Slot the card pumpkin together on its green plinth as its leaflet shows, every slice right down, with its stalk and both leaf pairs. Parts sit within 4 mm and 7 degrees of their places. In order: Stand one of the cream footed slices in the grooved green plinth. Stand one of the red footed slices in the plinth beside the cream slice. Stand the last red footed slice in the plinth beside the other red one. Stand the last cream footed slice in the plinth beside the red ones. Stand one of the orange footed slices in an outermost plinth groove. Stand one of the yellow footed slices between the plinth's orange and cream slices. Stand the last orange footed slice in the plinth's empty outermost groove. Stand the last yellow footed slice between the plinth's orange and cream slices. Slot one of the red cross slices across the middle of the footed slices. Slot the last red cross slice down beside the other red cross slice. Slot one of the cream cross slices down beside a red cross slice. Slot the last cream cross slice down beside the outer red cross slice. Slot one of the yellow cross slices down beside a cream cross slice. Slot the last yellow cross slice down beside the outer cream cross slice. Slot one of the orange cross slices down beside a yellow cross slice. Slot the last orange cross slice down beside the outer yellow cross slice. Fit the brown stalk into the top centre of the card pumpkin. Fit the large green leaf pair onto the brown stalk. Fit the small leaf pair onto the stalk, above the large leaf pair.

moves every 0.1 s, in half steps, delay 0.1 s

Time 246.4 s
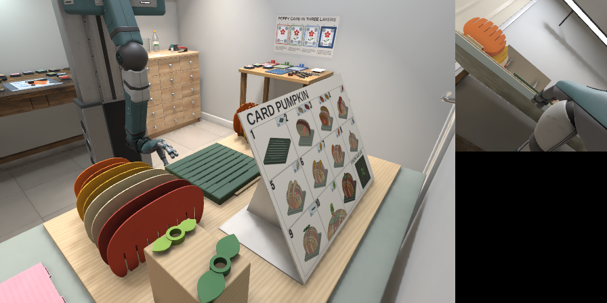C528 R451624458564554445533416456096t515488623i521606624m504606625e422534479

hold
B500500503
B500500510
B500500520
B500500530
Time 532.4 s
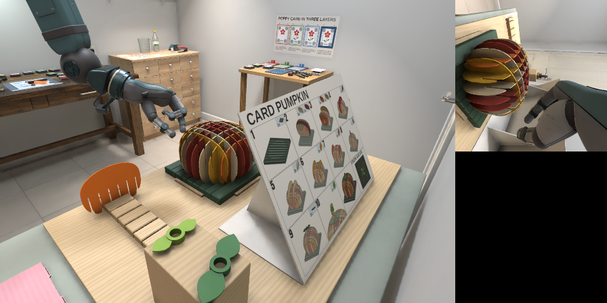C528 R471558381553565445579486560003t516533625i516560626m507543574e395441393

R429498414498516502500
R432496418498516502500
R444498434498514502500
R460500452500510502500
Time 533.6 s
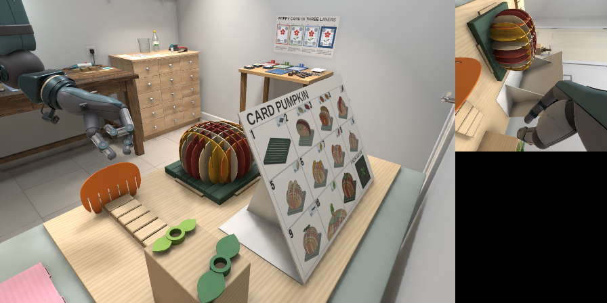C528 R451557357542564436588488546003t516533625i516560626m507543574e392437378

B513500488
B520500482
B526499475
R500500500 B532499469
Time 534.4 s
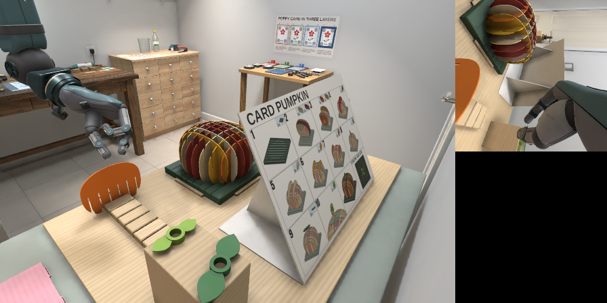C528 R448557358531564430594488531003t516533625i516560626m507543574e393437387

B558497442
B562497440
R500500500 B565496436
B567496432
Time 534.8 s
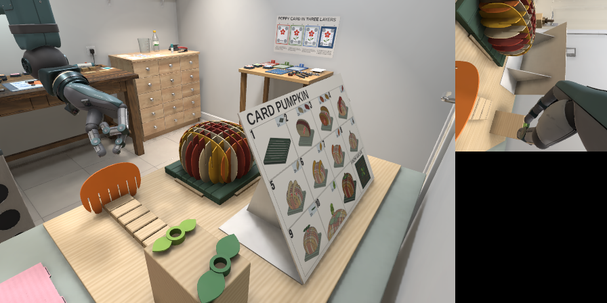C528 R445557359518564426598488513003t516533625i516560626m507543574e397437398

B570495431
B572495430
B573495429
B572495429
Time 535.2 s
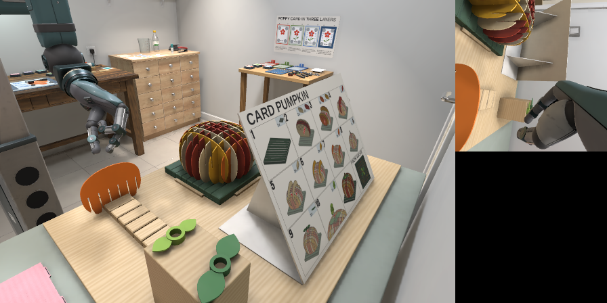C528 R442557361502564424599488492003t516533625i516560626m507543574e403437409

B573495428
B571495430
B570495432
B568495434
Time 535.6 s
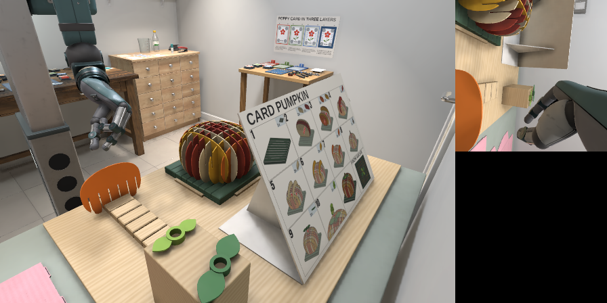C528 R440557364483564425594488468003t516533625i516560626m507543574e414437421

B565496437
B562496439
B558496443
B554496447
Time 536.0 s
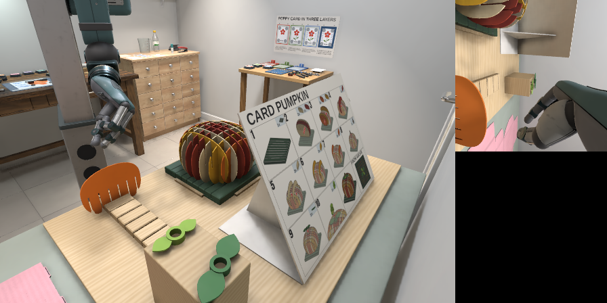C528 R438557367469564430586488451003t516533625i516560626m507543574e424437428

B549497453
B544498460
B539498465
R500500500 B532498470
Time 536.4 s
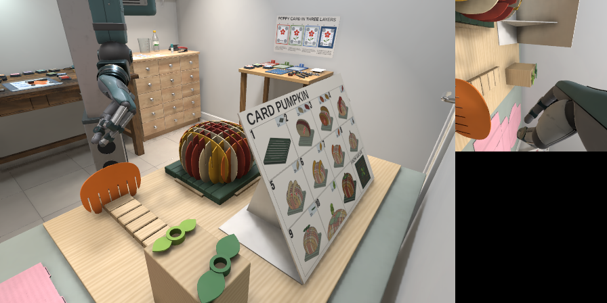C528 R438557369461564434580488441003t516533625i516560626m507543574e430437431

B526499477
B520499485
R500500500 B513499490
B506499495
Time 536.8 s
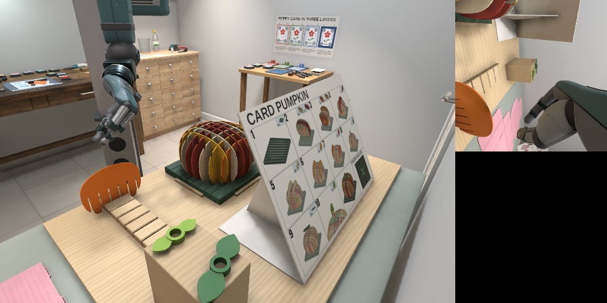C528 R438557370456564437575488435003t516533625i516560626m507543574e435437433

hold
hold
hold
hold
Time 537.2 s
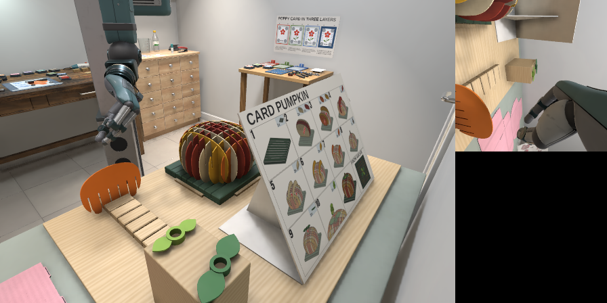C528 R439557371456565437575488435003t516533625i516560626m507543574e437437433

hold
hold
hold
hold
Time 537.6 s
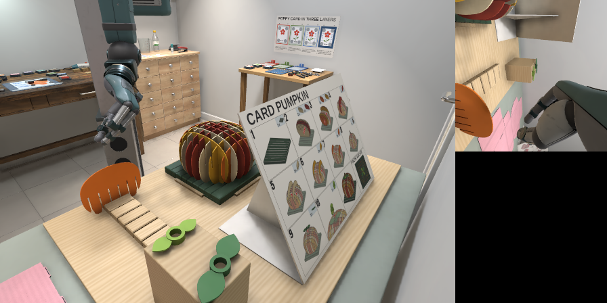C528 R438557370456564437575488435003t516533625i516560626m507543574e436437433

hold
R500520500 B500500500
R500542500
R500556502502500500500
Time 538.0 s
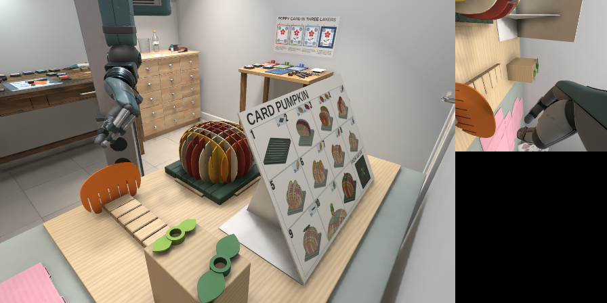C528 R438560370456564437575488435003t516533625i516560626m507543574e436438433

R500558502
R502554502
R502546502
R502526500
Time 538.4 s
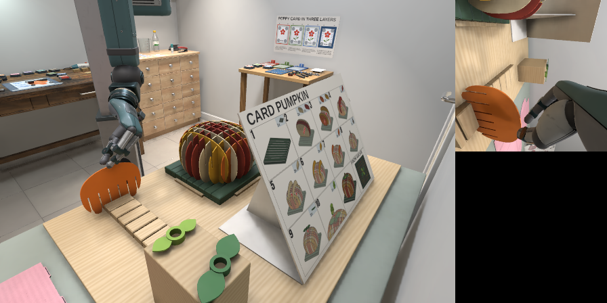C528 R438573371456565438575489435003t516533625i516560626m507543574e436452431

R502508500
hold
Rt499506500i500494500
hold
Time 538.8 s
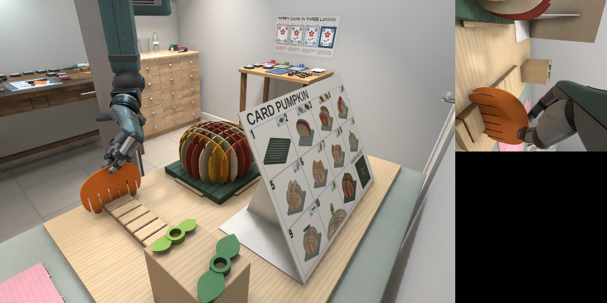C528 R438574371456565438575489435003t516534625i516560626m507543574e436453431

Rt500506500i501493500
Rt500506499i501495499
Rt501505498i501494498m500500499
Rt501506498i501494498m500500497
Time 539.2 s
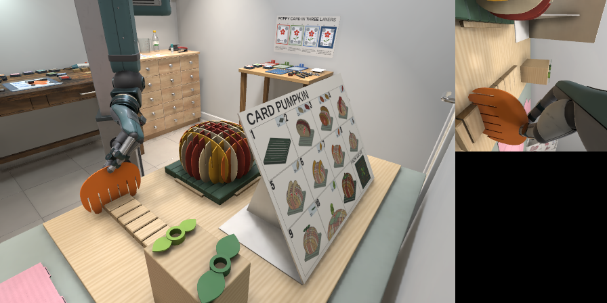C528 R438574371456565438575489435000t515540625i517553626m507543574e437453431

Ri501494498
Rt500506498m500500497
Ri501494498m500500497
R500498500m500500497
R500484500
R500466500m500500498
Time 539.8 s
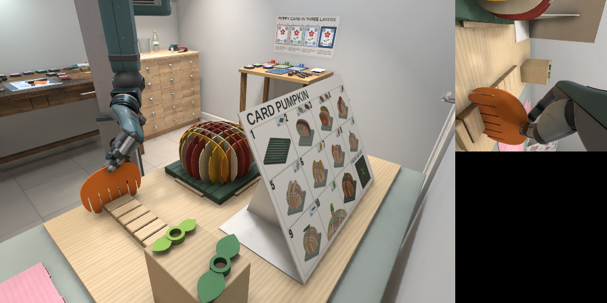C528 R438574371456565438575489435000t515540624i517553626m507544568e437451431

R500454500
R498444500
R498428500502500500500
R498412500
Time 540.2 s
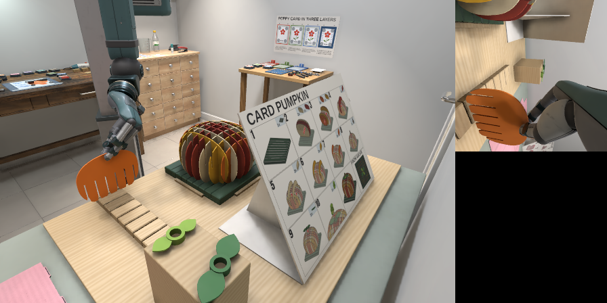C528 R438565371456565438575489435000t515540624i517553626m507544567e436444432

R500404500
R502404498
R521418491500496500500
R545438482500492500500
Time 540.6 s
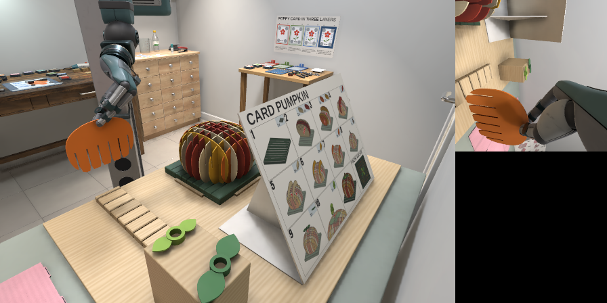C528 R439543370456565438575489435000t515540624i517553626m507544567e437421439

R568466473500488500500
R585488467500486500500
R593500466500484498500
R595502466500484498500
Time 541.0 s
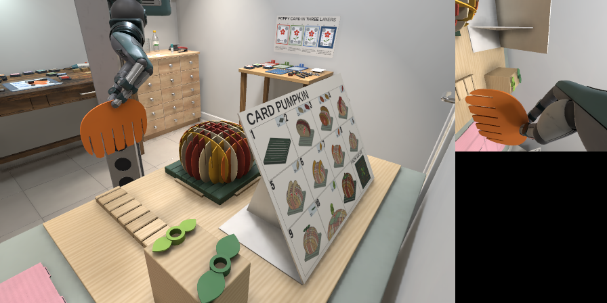C528 R452536365461565435580489441000t515540624i517553626m507544567e442418441

R593500468500486500500
R589500470500486500500
R572500477500490498500
R550498485500492498500
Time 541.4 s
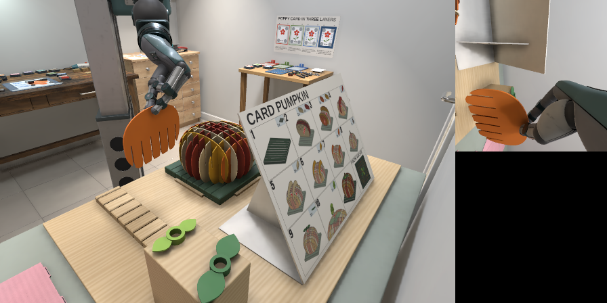C528 R474537357469566431587489451000t515540624i517553626m507544567e452423441

R529500494
R510500499
hold
Rt502506498
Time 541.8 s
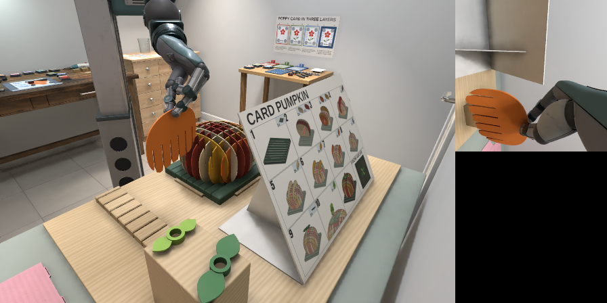C528 R478537356471566431588489453000t515540624i517553626m507544567e453424441

hold
B497500502
B492500506
B487500510
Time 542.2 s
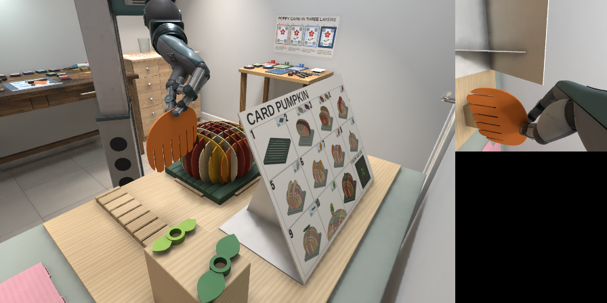C528 R479537356472566430588489454000t515540624i517553626m507544567e453424441

B481500513
B475500517
B470500521
R500500500 B466499525
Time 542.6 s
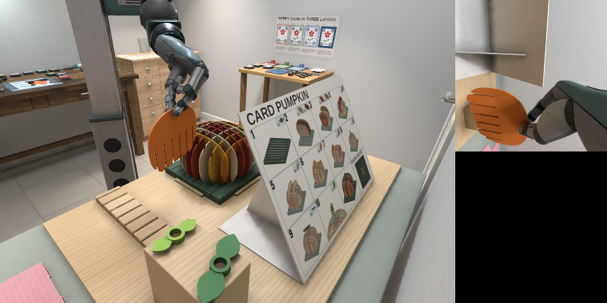C528 R478537357475566429590489457000t515540624i517553626m507544567e449424441

B461499530
B456499533
B451499537
B447498542
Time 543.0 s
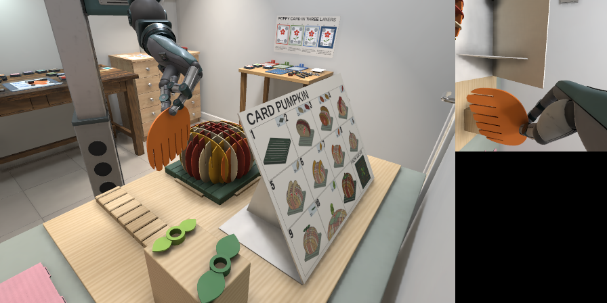C528 R476537358481566427593489466000t516540624i517553626m507544567e439424439

B443498545
B440498546
R500500500 B437497549
B434497553
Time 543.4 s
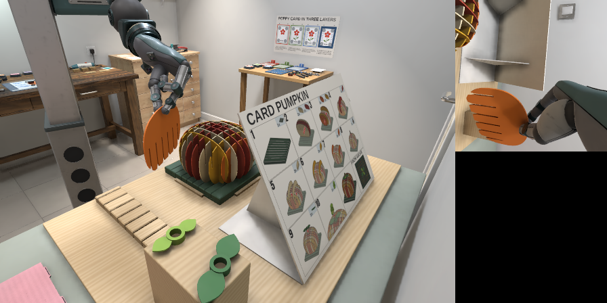C528 R473537359491566425597489478000t516540624i517553626m507544567e426424434

B432497553
B429496555
B428496557
R500500500 B427496556
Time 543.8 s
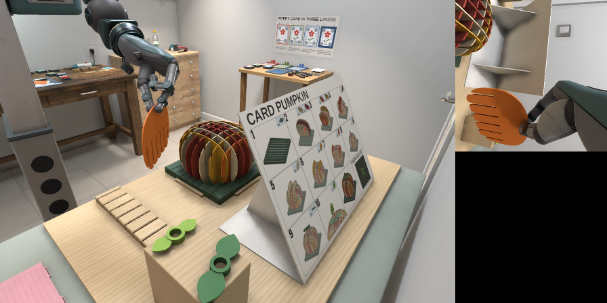C528 R469537361503566425599489494000t516540624i517553626m507544567e410424427

B426496556
B426496557
B426496557
B426496557
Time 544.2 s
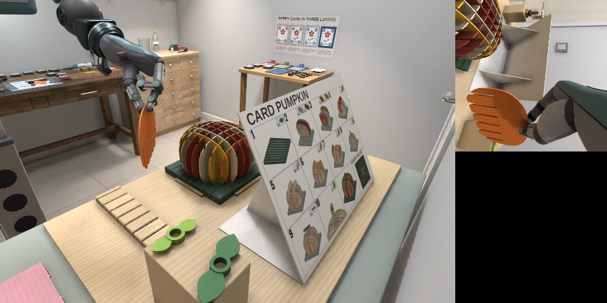C528 R465537361516566427599488512000t516540624i517553626m507544567e395424416

B427496557
B429496555
B431496553
B433496552
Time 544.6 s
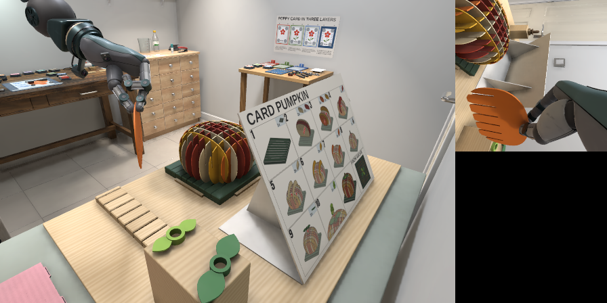C528 R460537360530566431594488531000t516540624i517553626m507544567e380424399

B435496550
B438497546
B442497543
R502500500 B446497542
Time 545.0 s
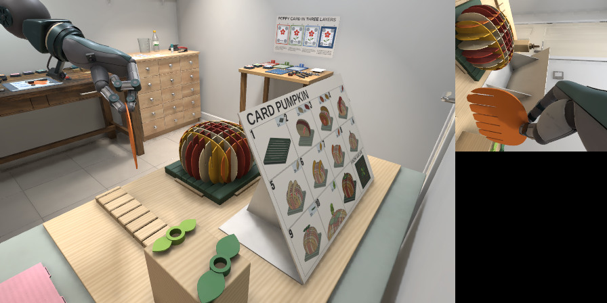C528 R456537359540566437589488545000t516540624i517553626m507544567e371424386

B449497538
B453498533
B458498529
R500500500t501505499 B463499526
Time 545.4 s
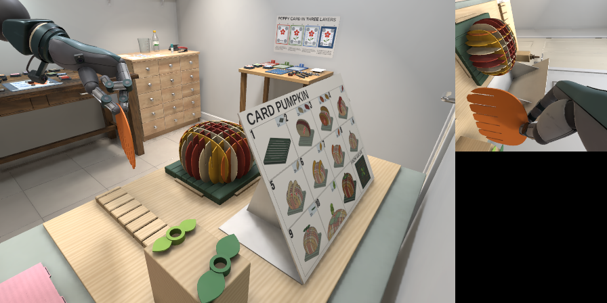C528 R454537359547566442583488554000t516540624i517553626m507544567e367424378

B468499521
B473499518
R500500500 B479499514
B484499509
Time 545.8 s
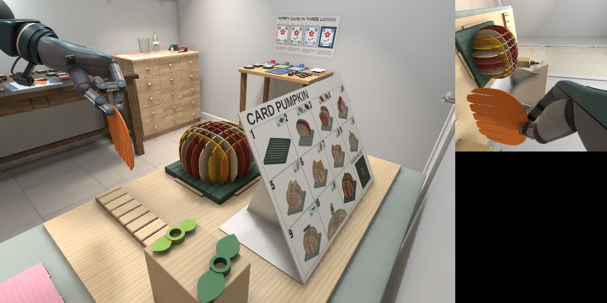C528 R452537358552566445579488560000t515540625i517553626m507544567e364424370

B489499506
hold
R500500500
hold
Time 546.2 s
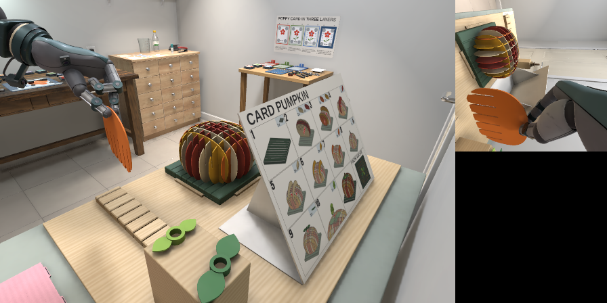C528 R451537355552566446578488562000t515540625i517553626m507544567e363424366

hold
hold
hold
hold
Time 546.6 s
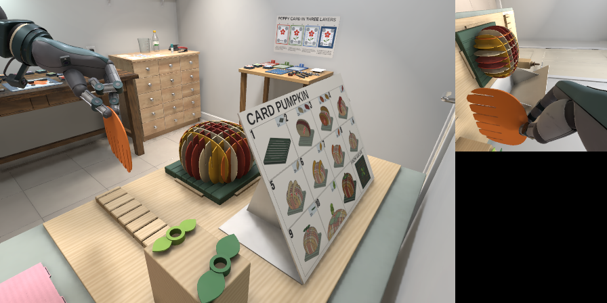C528 R452537356552566446578489562000t515540625i517553626m507544567e363424367

hold
hold
hold
R512500514500498500500 B500500500
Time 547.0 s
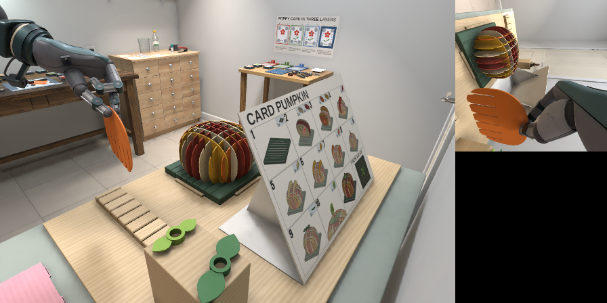C528 R452537356553566446578489562000t515540625i517553626m507544567e363424367

R526500532500494498500
R540502550500492498500
R550502561500490498500
R557502570502490498500
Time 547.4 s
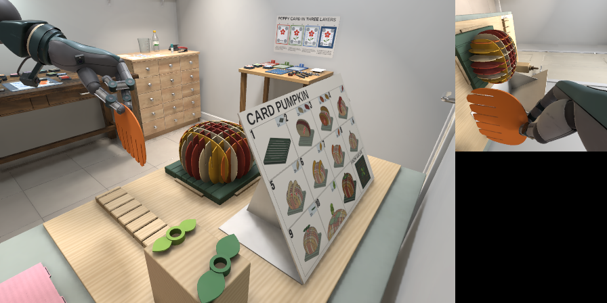C528 R457537362555566448575488565000t515540625i517553626m507544567e364426370

R561502575502490498500
R560502577500488498500
R560502577501488496500
R557504572503490496500
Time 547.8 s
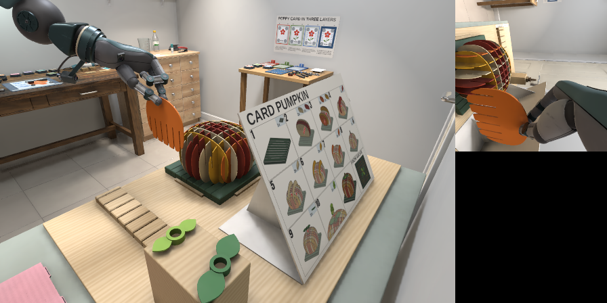C528 R470538378560565454570487571000t515540625i517553626m507544567e367434376

R552508565502492498500
R534520547500494498500
R517528526500496498500
R505520511
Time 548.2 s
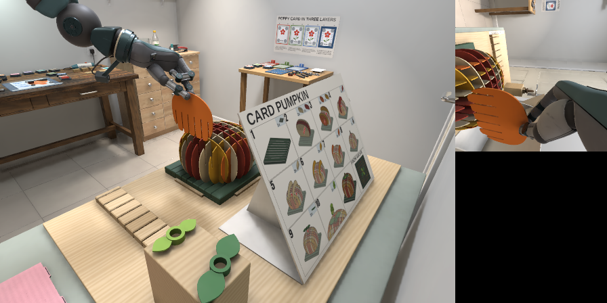C528 R480540391563565458565485574000t515540625i517553626m507544567e369444382

hold
hold
R500498502
hold
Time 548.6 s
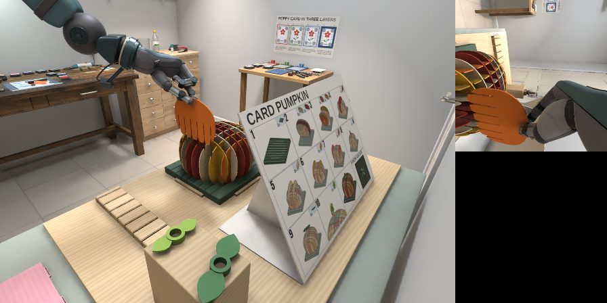C528 R481542392564565458565485575000t515540625i517553626m507544567e369447382

hold
R502508500
R504520499500500502500
R502538498
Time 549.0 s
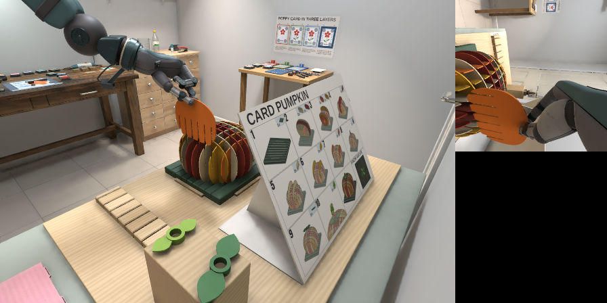C528 R481544392564565458565485575000t515540625i517553626m507544567e369448382

R500550500
R500556500
R500556500
R498554500
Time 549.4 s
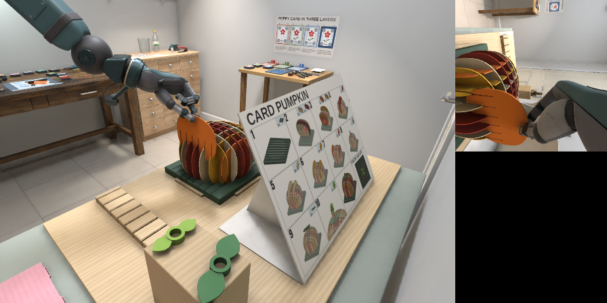C528 R482554392563565458565485575000t515540625i517553626m507544567e369458382

R498544502
R498526502
hold
hold
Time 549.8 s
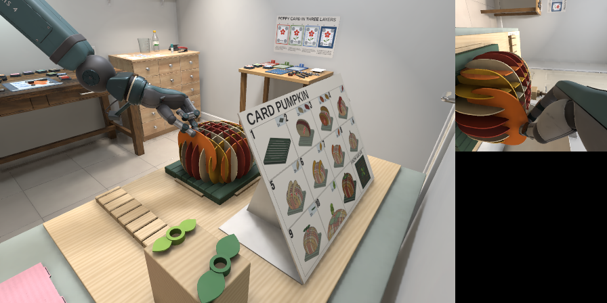C528 R482562392563565458565485575000t515540625i517553626m507544567e369467382

hold
R500516502
R500530502
R500524502
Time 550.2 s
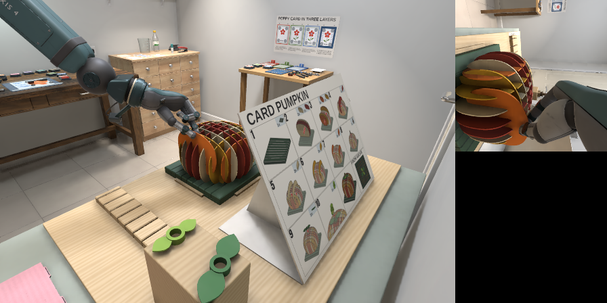C528 R481565392563565458565485575000t515540625i517553626m507544567e369469382

hold
hold
hold
hold
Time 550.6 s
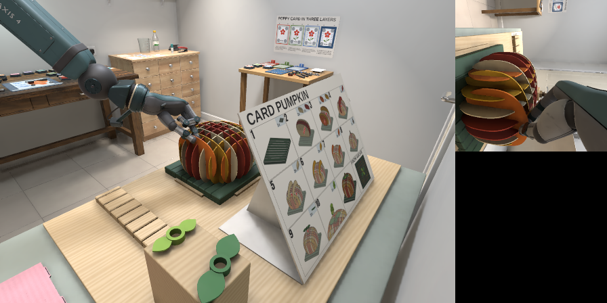C528 R482566392563565458565485575000t515540625i517553626m507544567e368473382

Rt500504499i500496499
Rt500501500i500499500
Rt500499500i500501500
Rt500497500i500503500
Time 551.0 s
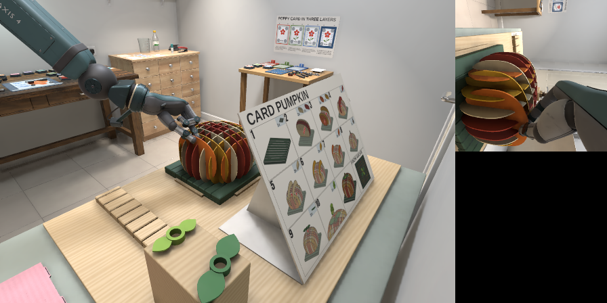C528 R482566392563565458565485575000t515539625i516554626m507544567e368473382

Rt501496500i500504500
Ri500504500
Rt500498500m500500502
hold
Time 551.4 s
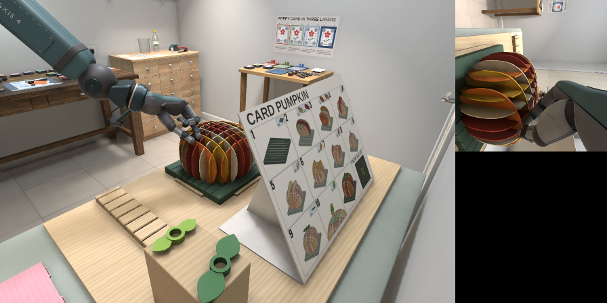C528 R482566392563565458565485575000t516535625i516557626m507544567e368473382

R500496500i499501500m500500502
R500484500m500500502
R498470500t500498500i500502500m500500502
R492462497505504505500i500502500m500500502
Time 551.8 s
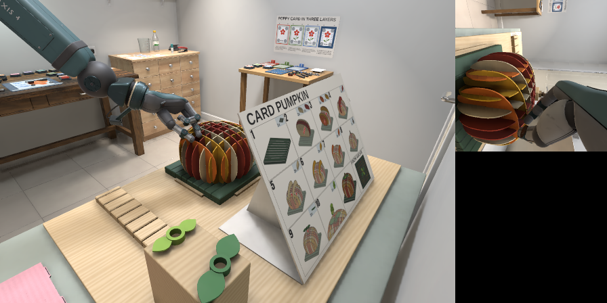C528 R482564392563565458565485575001t515535625i516558626m507543570e368471382

R480464495511506510500t500497500i500503500m500500502
R471470492516510514500m500500502
R463476491520514519500t500498500i499503500m500500502
R457478490519516521500m500500502
